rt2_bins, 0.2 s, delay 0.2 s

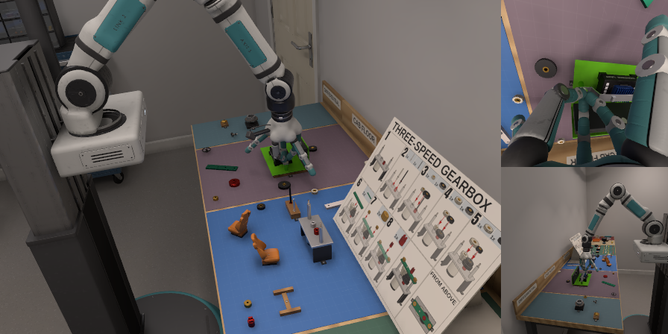R 549 41 61, 4 18 -98, 71 68 16, 1, tips 0 -9 144, 111 -36 131, 6 4 147, -7 7 146, -111 -36 131. Base. Camera 313 -1048 709, 10 85 -52, 98 -18 -11

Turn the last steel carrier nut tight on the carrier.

0 127 128 123 129 129 119 255 128 129 127 126 129 130 127 127 127 128 127 127 132 130 131 128 128 128
